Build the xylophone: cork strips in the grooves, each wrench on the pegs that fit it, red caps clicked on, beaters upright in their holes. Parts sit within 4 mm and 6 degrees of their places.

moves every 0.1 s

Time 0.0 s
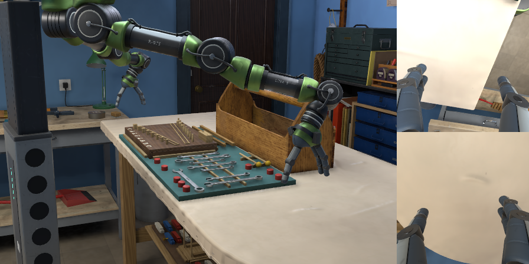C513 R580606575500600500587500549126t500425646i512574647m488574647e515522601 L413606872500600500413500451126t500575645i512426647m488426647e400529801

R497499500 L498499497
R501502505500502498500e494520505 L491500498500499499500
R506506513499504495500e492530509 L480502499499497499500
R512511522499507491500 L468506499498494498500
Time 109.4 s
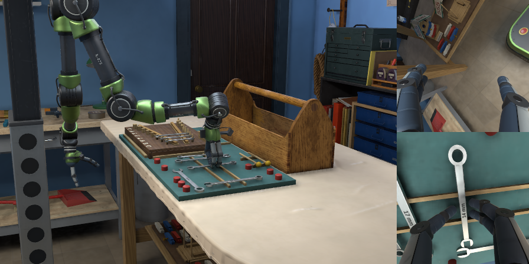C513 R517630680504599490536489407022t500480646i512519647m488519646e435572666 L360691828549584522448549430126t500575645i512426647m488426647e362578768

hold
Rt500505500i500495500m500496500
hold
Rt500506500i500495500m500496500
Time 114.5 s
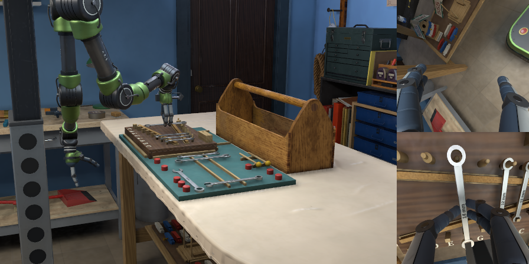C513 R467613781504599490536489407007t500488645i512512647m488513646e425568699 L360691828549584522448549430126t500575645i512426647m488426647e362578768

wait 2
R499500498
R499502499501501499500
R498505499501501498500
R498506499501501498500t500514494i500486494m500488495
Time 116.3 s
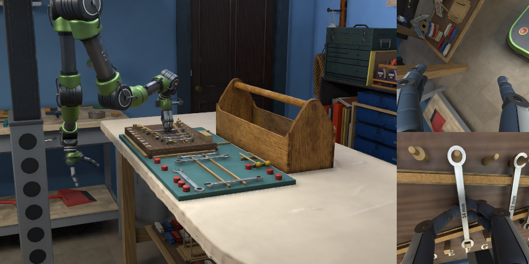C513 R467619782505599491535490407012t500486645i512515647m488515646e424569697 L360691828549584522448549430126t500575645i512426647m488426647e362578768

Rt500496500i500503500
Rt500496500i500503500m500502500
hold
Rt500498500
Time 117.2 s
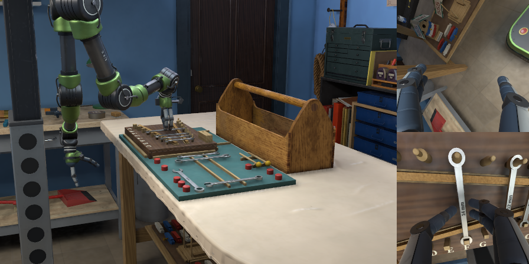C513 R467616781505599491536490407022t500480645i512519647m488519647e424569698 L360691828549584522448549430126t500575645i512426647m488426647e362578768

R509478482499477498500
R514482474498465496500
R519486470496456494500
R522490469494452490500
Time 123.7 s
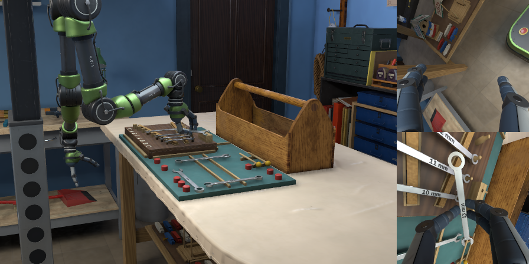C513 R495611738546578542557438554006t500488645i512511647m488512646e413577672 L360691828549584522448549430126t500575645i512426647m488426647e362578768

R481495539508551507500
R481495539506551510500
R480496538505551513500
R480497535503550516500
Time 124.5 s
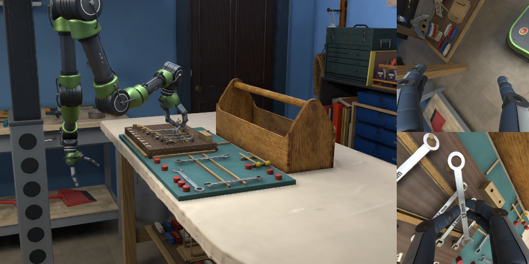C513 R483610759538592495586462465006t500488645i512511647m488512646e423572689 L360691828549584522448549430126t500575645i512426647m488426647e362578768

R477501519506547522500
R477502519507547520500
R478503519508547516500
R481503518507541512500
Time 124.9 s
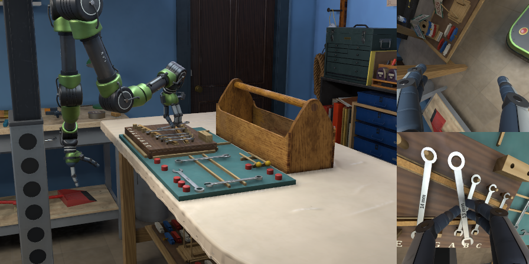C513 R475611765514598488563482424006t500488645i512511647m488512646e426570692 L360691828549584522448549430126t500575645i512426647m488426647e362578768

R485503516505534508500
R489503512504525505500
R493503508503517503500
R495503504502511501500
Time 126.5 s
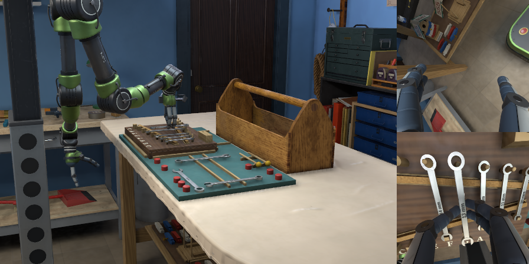C513 R472613770504599490536490407006t500488645i512511647m488512646e424571692 L360691828549584522448549430126t500575645i512426647m488426647e362578768

R498506499501502498500
R499506499501502498500
R499507499
R499507499
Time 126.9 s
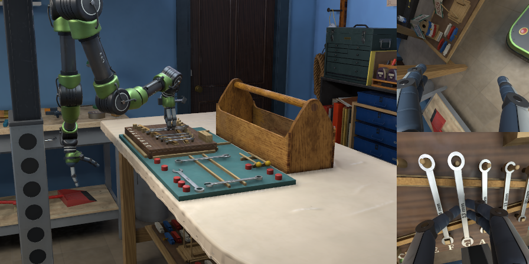C513 R471615770506599491534490407006t500488645i512511647m488512646e423572691 L360691828549584522448549430126t500575645i512426647m488426647e362578768

R499507499
R500507499
R500507498
R500507498499500501500
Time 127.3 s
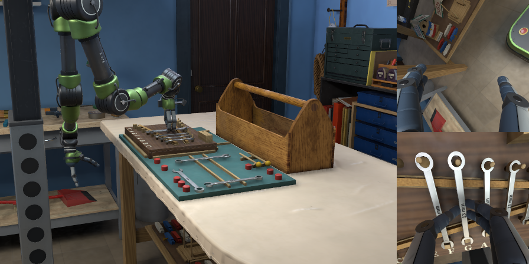C513 R471618770506599491534490407006t500488645i512511647m488512646e422572690 L360691828549584522448549430126t500575645i512426647m488426647e362578768

R500506498t500511496i500489496m500491497
R500504499t500504499i500496499m500497499
Rt500499500i500501500m500501500
R500499499t500498500i500502500m500502500
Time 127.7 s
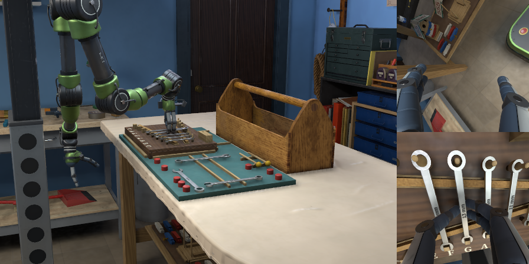C513 R471619770505599490534489407008t500487645i512512647m488513647e423571691 L360691828549584522448549430126t500575645i512426647m488426647e362578768

Rt500497500i500503500m500503500
Rt500496500i500504500m500504500
hold
Rt500497500i500503500m500502500
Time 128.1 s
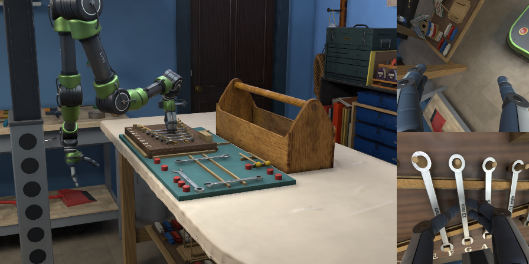C513 R471619770505599490534489407016t500483645i512516647m488517647e423571691 L360691828549584522448549430126t500575645i512426647m488426647e362578768

hold
hold
Rt500499500
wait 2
R500491498500499499500t500497500i500503500m500503500
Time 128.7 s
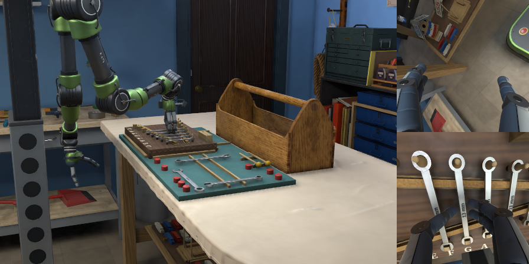C513 R471619770505599490534489407019t500481645i512518647m488518647e423571691 L360691828549584522448549430126t500575645i512426647m488426647e362578768

R500483496500496499500
R504478490499488498500t500498500m500502500
R508479483498478498500
R515483475497466495500
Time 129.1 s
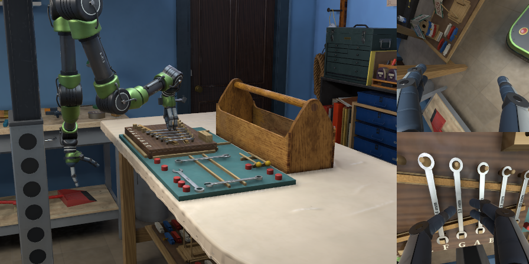C513 R472613768508599490543488411024t500479645i512520647m488520647e423571691 L360691828549584522448549430126t500575645i512426647m488426647e362578768

R519488471495457492500
R522492469493452487500
R523495470492451483500
R523498470493452479500
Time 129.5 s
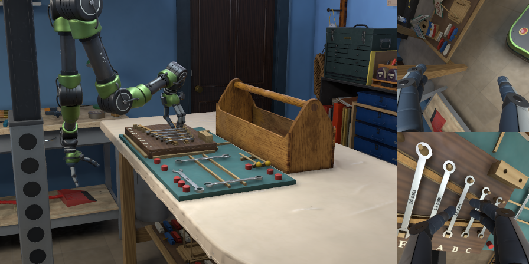C513 R480610759524597492577476442025t500479645i512521647m488520647e425571690 L360691828549584522448549430126t500575645i512426647m488426647e362578768

R523499470494453476500
R522501466496453475500
R521502463497452476500
R520503458497451479500
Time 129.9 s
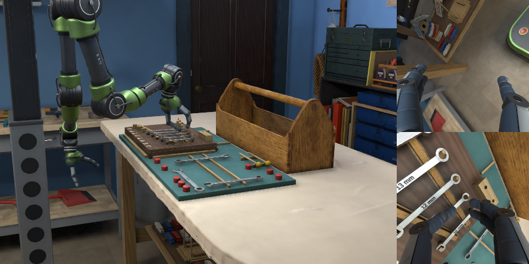C513 R487610751547588504587455481025t500479645i512521647m488520647e419574682 L360691828549584522448549430126t500575645i512426647m488426647e362578768

R519503454496449482500
R519504452494448486500
R519505451492448489500
R521505451490448492500
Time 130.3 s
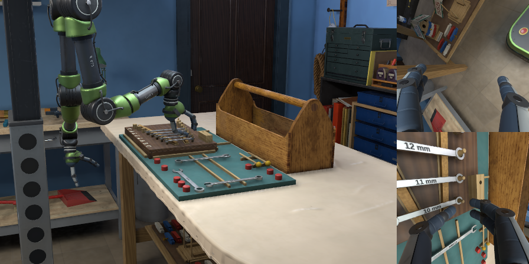C513 R494611738554579529574439528025t500479645i512521647m488520647e412577672 L360691828549584522448549430126t500575645i512426647m488426647e362578768

R521506453489448495500
R522506455486448498500
R522507456484448500500
R520506458480450503500
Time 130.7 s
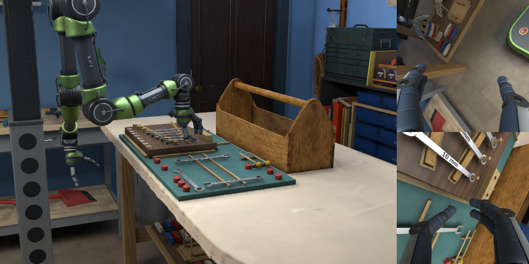C513 R501614722533582547537443574025t500479645i512521647m488520647e414577670 L360691828549584522448549430126t500575645i512426647m488426647e362578768

R516507459477451505500
R512507461474454506500
R509508464473456506500
R507507469474462505500
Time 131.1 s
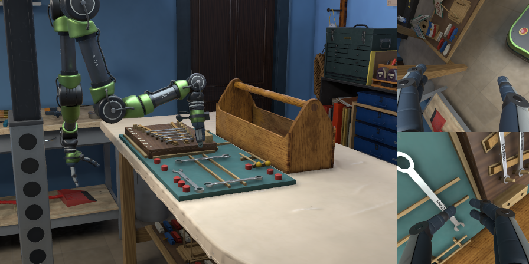C513 R505616711509592537500463593025t500479645i512521647m488520647e423575673 L360691828549584522448549430126t500575645i512426647m488426647e362578768

R506507476478469503500
R504506483483478501500
R503506489488485500500
R502505493492491499500
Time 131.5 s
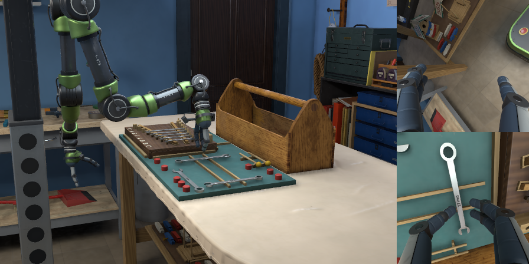C513 R507619703497599514468485594025t500479645i512521647m488520647e426574675 L360691828549584522448549430126t500575645i512426647m488426647e362578768

R501504496495494500500
hold
hold
R499500499
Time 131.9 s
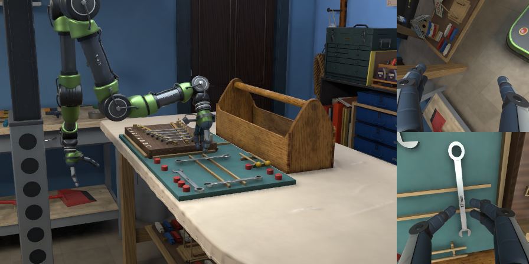C513 R508620702496599510463490592025t500479645i512521647m488520647e426574675 L360691828549584522448549430126t500575645i512426647m488426647e362578768

hold
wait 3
R499508499
R498516499
R498522499
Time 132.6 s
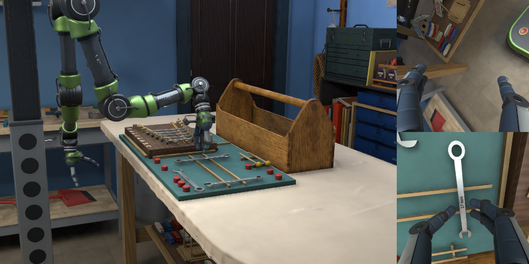C513 R508621702496599510463490592025t500479645i512521647m488520647e426574675 L360691828549584522448549430126t500575645i512426647m488426647e362578768

R498522500
R499519500
R499515500
R499510499
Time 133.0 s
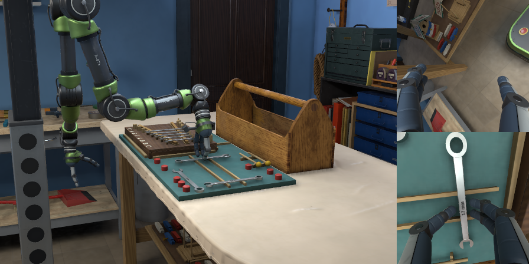C513 R507629702496599510463490592025t500479645i512521647m488520647e425574675 L360691828549584522448549430126t500575645i512426647m488426647e362578768

R499507499t500504500i500495500m500496500
Rt500505500i500494500m500495500
Ri500494500m500495500
Rt500505500i500494499m500495500
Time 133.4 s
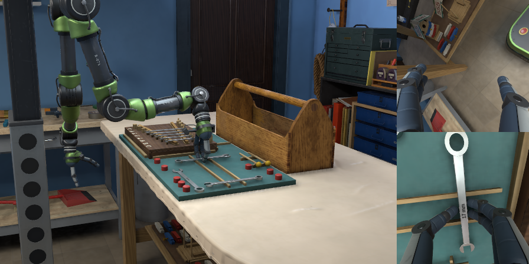C513 R507630702496599510463490592017t500482645i512516647m488517647e425574675 L360691828549584522448549430126t500575645i512426647m488426647e362578768

Rt500505500i500494499m500495500
Rt500505500i500494500m500495500
Rt500502499i500498499m500498499
Rt500508496i500493497m500494497
Rt500514493i500489495m500489495
Rt500516493i500488495m500488495
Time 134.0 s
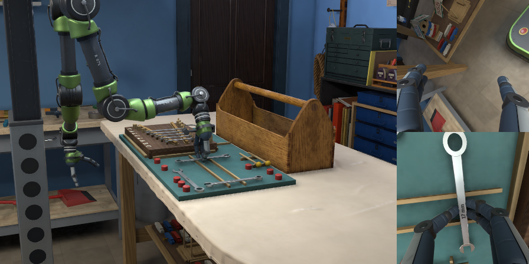C513 R507630702496599510463490592010t500486645i512513647m488513647e425574675 L360691828549584522448549430126t500575645i512426647m488426647e362578768

R499497500501501499500i500487494m500488495
R499488500504502499500
R497476503508504499500i500487495
R494464511514512499500i500488495
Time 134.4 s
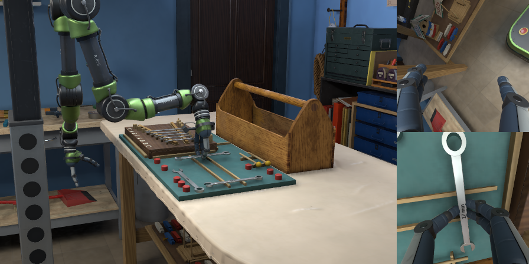C513 R507627702497599514466485593009t500487645i512512646m488513646e425574674 L360691828549584522448549430126t500575645i512426647m488426647e362578768

R491457522519521499500
R489459535524531498500
R487464545528537496500
R483472551529542495500
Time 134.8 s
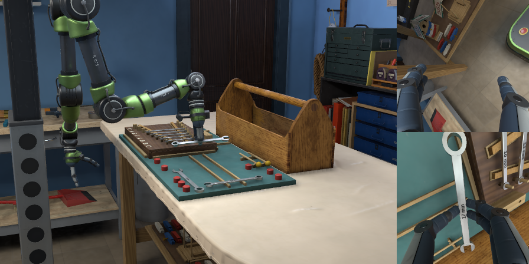C513 R504614714510592538495462592009t500487645i512512646m488513646e422575673 L360691828549584522448549430126t500575645i512426647m488426647e362578768

R478478555528545495500
R473484558525548496500
R469488562522549499500
R469491567518551502500
